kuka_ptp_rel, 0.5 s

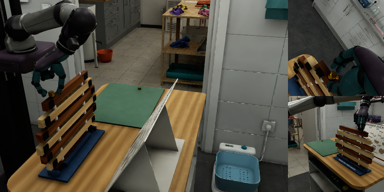R joints 18 73 -77 34 33 103 96, 500 -441 300, 0 0 -100, -90 -44 0, 28, tips 15 26 124, 24 69 125, 6 69 126, -10 41 63, -22 40 57. Torso joints 752. Base. Camera 1010 -1160 689, -26 86 -44, 96 28 0

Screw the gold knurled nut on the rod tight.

PTP_REL {A1 -14.73, A2 -9.30, A3 1.14, A4 29.33, A5 -1.59, A6 -35.71, A7 -39.56}
GRIP(28.7)
SET_ring({ring_x 0.1, ring_y -1.0, ring_z 2.1})
SET_little({little_x -0.2, little_y -0.2, little_z 1.2})
SET_torso({t1 1.2})
